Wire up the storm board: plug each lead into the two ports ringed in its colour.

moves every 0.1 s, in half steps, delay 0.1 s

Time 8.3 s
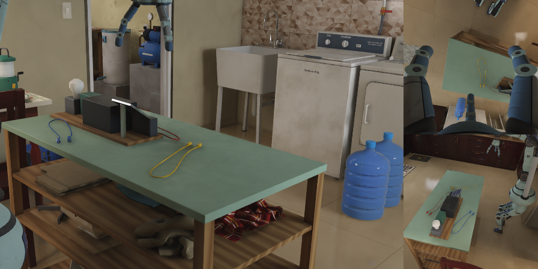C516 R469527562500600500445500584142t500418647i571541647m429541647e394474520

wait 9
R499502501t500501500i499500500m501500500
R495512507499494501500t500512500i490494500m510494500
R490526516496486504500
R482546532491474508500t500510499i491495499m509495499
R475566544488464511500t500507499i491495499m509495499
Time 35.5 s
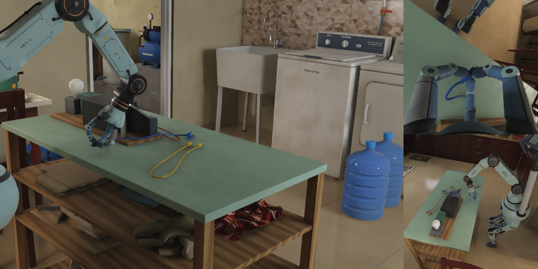C516 R414626656449585483432473568011t500486632i510506631m488507632e401508630

R584504487499492499500t500504497m505494496
R584506501499492499500t500505497i499500500m505494495
R580508515500492500500
R574510526500492500500
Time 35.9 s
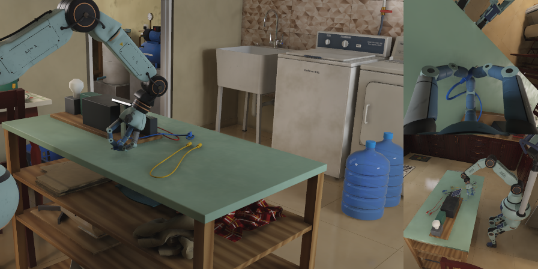C516 R433627653451585480428473564012t500486632i511506632m488507632e409517629

R558516526499494499500i499499500
R542522524500496497500
R526524517501498499500
R514522509t500504497i501500500m505494496
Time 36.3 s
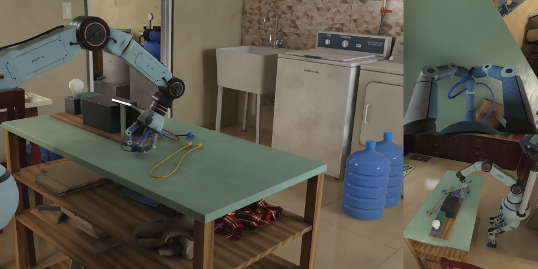C516 R446630659452585477425474561011t500486632i510506632m488507632e416530632

R508516503t500503498i501500501m504495497
R503510500i497499498m505497497
Rt500504498
Ri496498498m505496497
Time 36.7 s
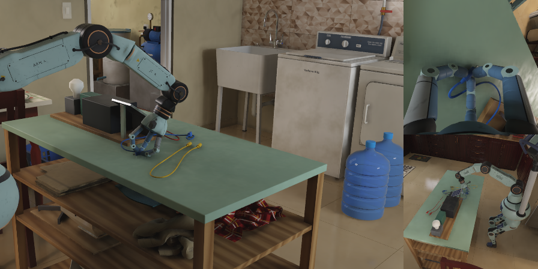C516 R448633660452585477425473560011t500486632i511506631m488508632e417535633

Ri496498498m506496496
Rt500505498m506495496
Rt500505497
Ri498499500
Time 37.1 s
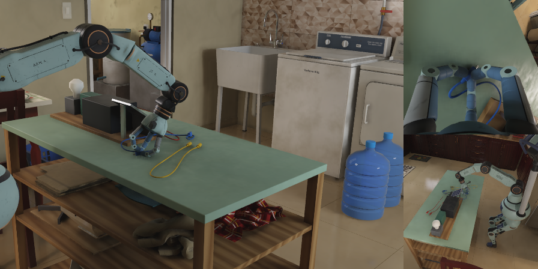C516 R449634660452585478425473560009t500486632i508505629m489508632e417535632

Rt500505497
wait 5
Rt500505497m506494495
Rt500502498i502501502m503496497
Rt500497499i507504504m498499499
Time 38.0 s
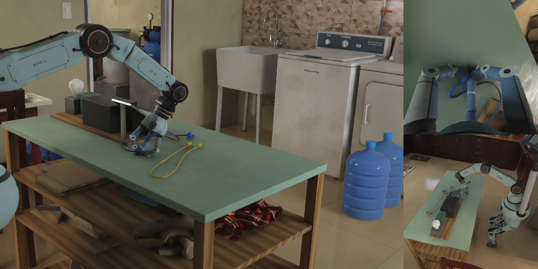C516 R449634660452585478425473560008t500487633i507504628m489508633e417535632

Rt500493500i511506505m494502500
Rt500493500i510506504m493502500
Rm492502501
Rm492502501
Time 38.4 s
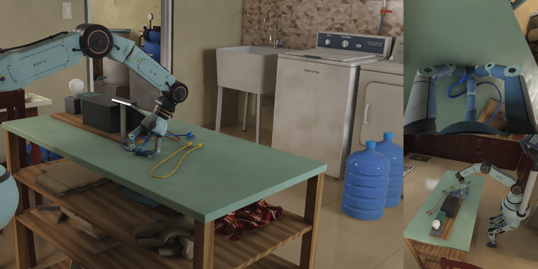C516 R449634660452585478425473560019t500481632i516509632m487509631e417535632

Rm492502502
hold
R499496501m493501503
R500488503t500500501
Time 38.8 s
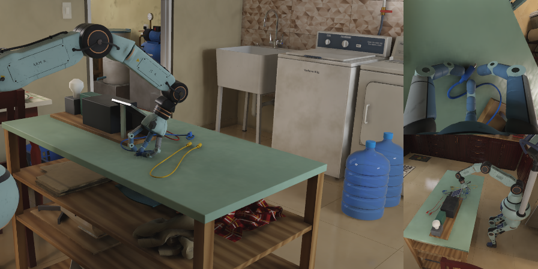C516 R449634660452585478425473560025t500479632i518511633m483511631e417534632

R507478505m495500503
R514466507m500500501
R523458511m503499499
R529458515m504499499
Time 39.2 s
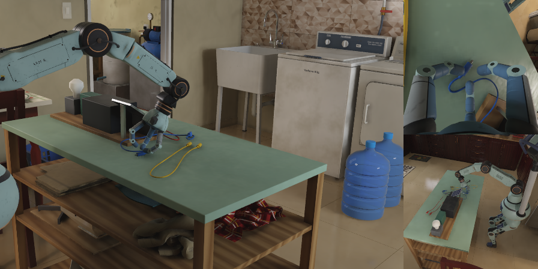C516 R450629661452585478425474560029t500479633i518511633m478511634e417533632

R526466512m503499499
R518476508t500500499m502500499
R508488503
R503496500
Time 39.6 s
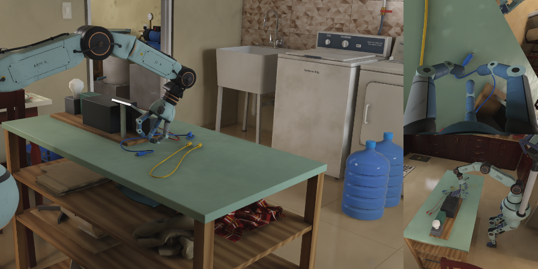C516 R456621663452585478425474560027t500479633i518511633m481510633e418536632

hold
hold
hold
R502500496503508500500t500501499i498498498m502499499
R505500490506520500500t500503499i495497497m505497498
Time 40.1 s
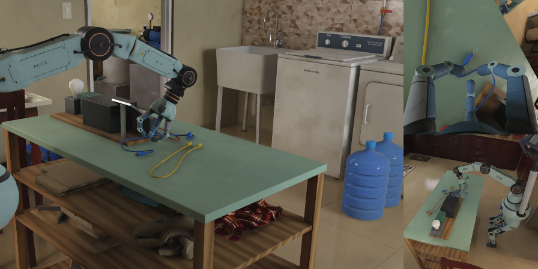C516 R456621663452585478425473560026t500479632i518511633m482510632e418536632

R510498484509536498500t500501500i498499499m501499499
R511498477511552498500t500502499i497498498m503498498
R513494470513566499500t500499501i502501501m498501501
R516492467511576501500i502501502
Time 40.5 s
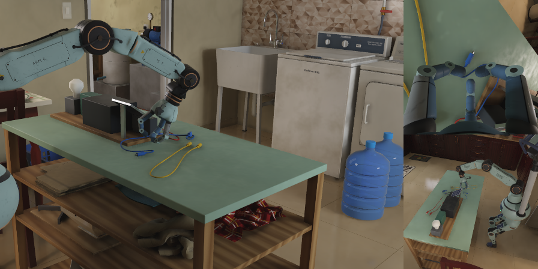C516 R457620660450586496442470576020t500481632i515509631m485509631e420530625

R518492466510582502500
R516492467508584503500i501501501m499501501
R516492467507584505500
R516492467505584506500
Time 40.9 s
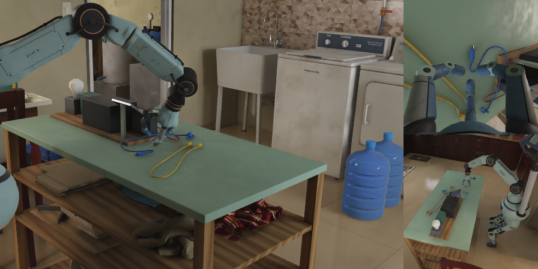C516 R461619655455585527488464593023t500480632i517509633m483509632e419517612

R516494467502584509500
R515494468501582510500
R515494471499580508500
R515494471499580508500
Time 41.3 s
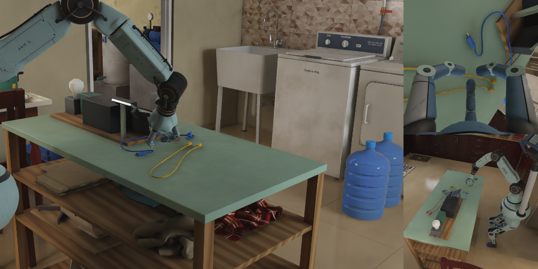C516 R465618649477582552548463580024t500480633i517510633m483510632e415507603

R515494468499582508500
R515494468498582510500
R516492467499582511500
R518492468501580510500
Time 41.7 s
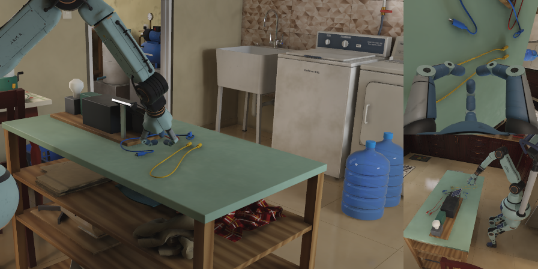C516 R470616641511582556591469528024t500480633i517510633m483510632e408498600

R519494467499580508500
R518494466498582507500
R524492460497586505500
R530492455491586502500
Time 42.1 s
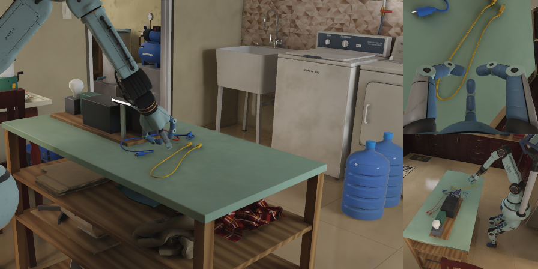C516 R474615633536584541592476468024t500480633i517510633m483510632e401492600

R531492454474562491500
R531488451458538486500
R531484451469552490500
R528486456491578492500
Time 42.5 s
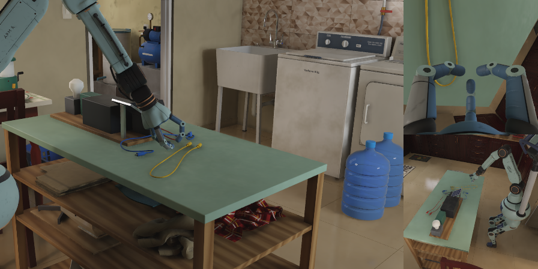C516 R481613621552585504565463434024t500480633i517510633m483510632e397491605

R525488462503588492500
R522492470509582492500
R522494470513580491500
R520494471513578491500
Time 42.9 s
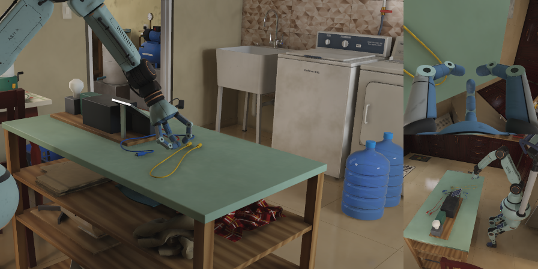C516 R486610612550583475520460410024t500480633i517510633m483510632e400494609

R517496477512570492500
R511498482512558495500
R508498488507540496500
R506498492504526499500
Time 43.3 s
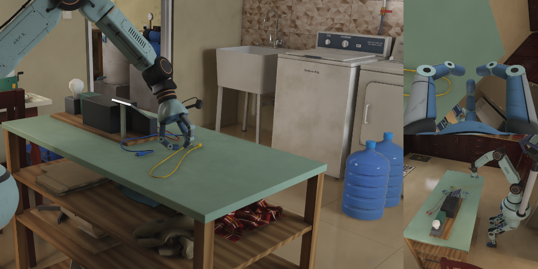C516 R489609605533584458462471412024t500480633i517510633m483510632e406500610

R504498496501512499500
R501500499
R500500500500500500500
R500500500
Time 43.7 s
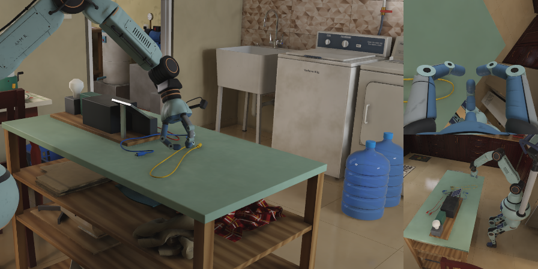C516 R490609604529585456451473417024t500480633i517510633m483510632e407501610

hold
hold
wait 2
B499498501
B499496502
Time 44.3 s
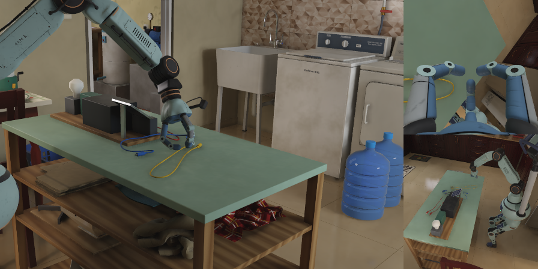C516 R490609604529585456451473417024t500480633i517510633m483510632e407501610

B498494503
B497493504
B497491505
B497490506
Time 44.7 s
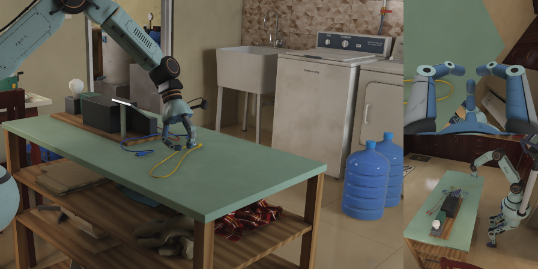C516 R491609603529585456452473417024t500480633i517510633m483510632e408501608

B496488507
B495486508
B494484509
B494482510
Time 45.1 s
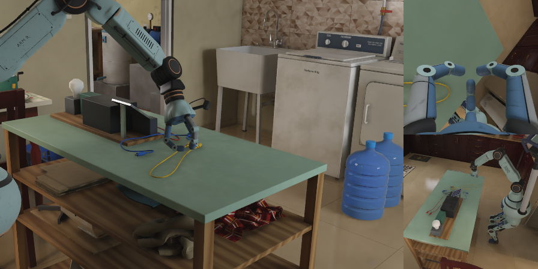C516 R493609600530585457454473415024t500480633i517510633m483510632e410501604

B494481511
B493480512
B492477513
B492476514
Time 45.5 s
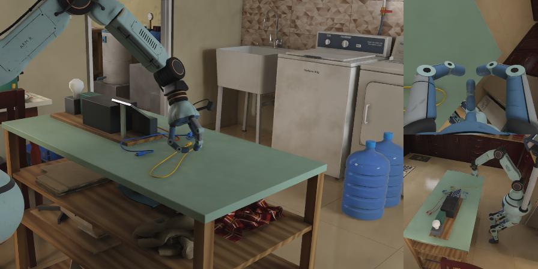C516 R497609597532585458457473414024t500480633i517510633m483510632e414501598

B492475514
B491473515
B490472516
B490471517
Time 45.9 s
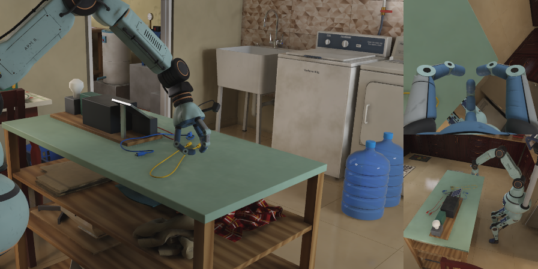C516 R502609593534585459461473412024t500480633i517510633m483510632e419501591

B490469518
B490468518
B489468518
B489466519
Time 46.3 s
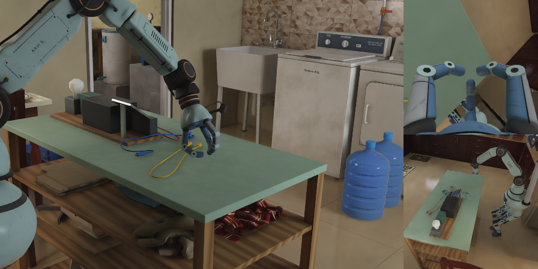C516 R508609589536585461466473410024t500480633i517510633m483510632e425501582

B489465520
B488464521
B488464521
B488463521
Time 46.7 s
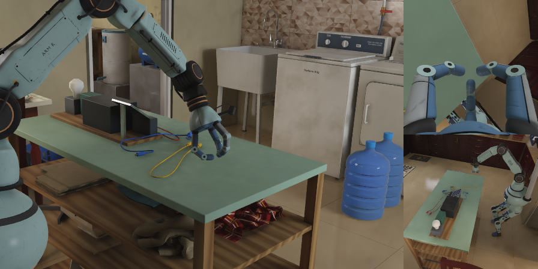C516 R515609584538585463471473408024t500480633i517510633m483510632e432501572

B487462521
B487461522
B487461522
B487461522
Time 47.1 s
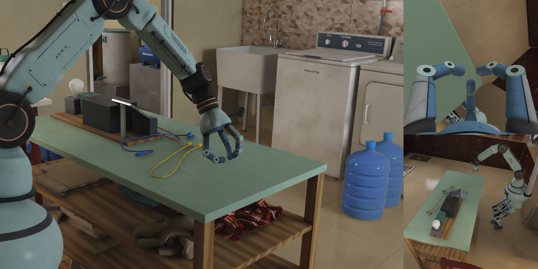C516 R523609579541585466477473406024t500480633i517510633m483510632e441501562

B487460523
B487459524
B487460523
B487460522
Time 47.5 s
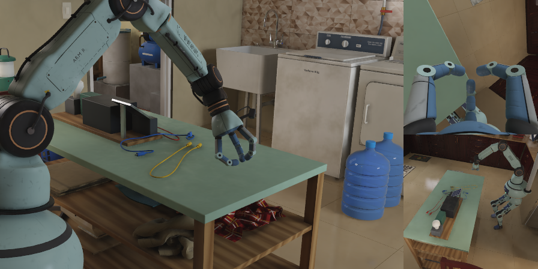C516 R531609575543585469483473405024t500480633i517510633m483510632e452501552

B487460523
B487459523
B486459523
B487460523
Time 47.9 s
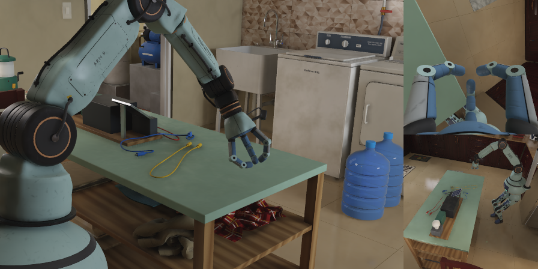C516 R541609571545585472491473404024t500480633i517510633m483510632e463501542

B487461523
B487461522
B487461522
B487461522
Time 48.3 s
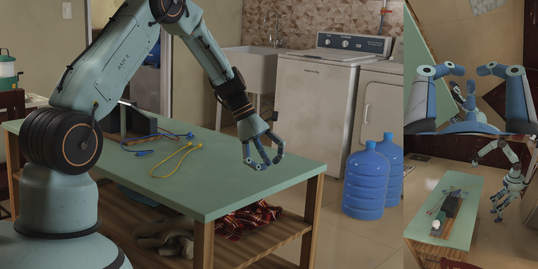C516 R550609568547585475498473404024t500480633i517510633m483510632e474501534

B487461522
B488462522
B489464520
B489465520
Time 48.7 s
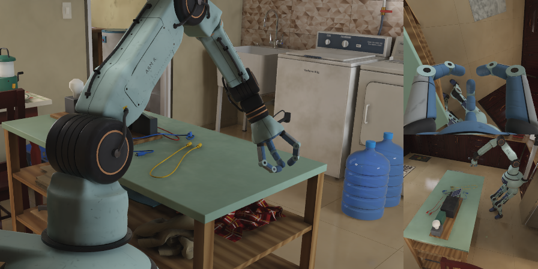C516 R560609565548585479504473404024t500480633i517510633m483510632e486501527

B488466520
B488467519
B489468518
B490469518
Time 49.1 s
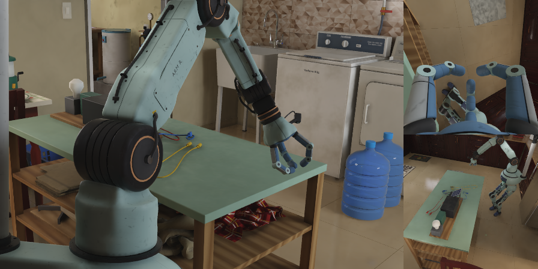C516 R568609564550585482510474404024t500480633i517510633m483510632e497501521

B490469518
B491471516
B491472515
B491474515
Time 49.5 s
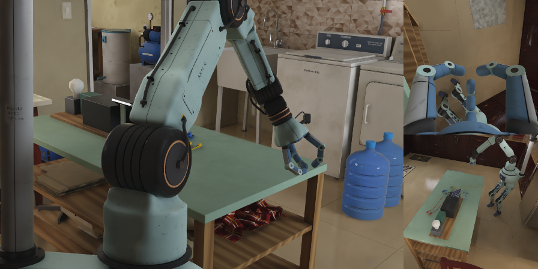C516 R575609563551585484515473405024t500480633i517510633m483510632e507501516

B491476514
B492477514
B493478513
B493479511
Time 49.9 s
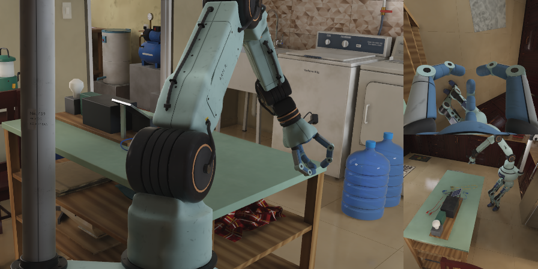C516 R581609563551585487519473406024t500480633i517510633m483510632e515501512

B494481510
B494483510
B495485509
B495486508
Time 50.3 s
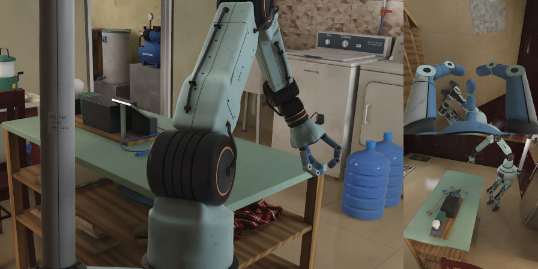C516 R585609563552585488522473406024t500480633i517510633m483510632e521501510

B496488507
B497490506
B497492505
B497493504
